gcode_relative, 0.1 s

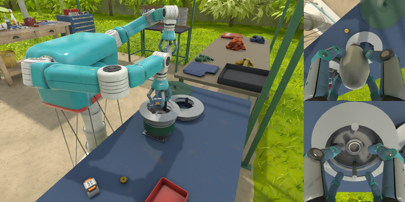R 440 7 211, 1 0 -100, 84 55 1, 69, tips 0 -41 123, 41 0 123, 0 41 123, -41 0 123. L 402 299 373, 0 0 -100, 4 100 0, 45, tips 0 29 122, 30 0 123, 0 -29 122, -29 0 122. Base. Camera 629 -704 679, -26 80 -54, 95 31 1

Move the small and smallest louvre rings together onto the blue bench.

T1 G91 G1 X-0.7 Y0.3 Z-13.2 A0.0 B0.0 C0.0 S69.5
T2 G91 G1 X0.0 Y0.0 Z0.0 A0.0 B0.0 C0.0 S29.7
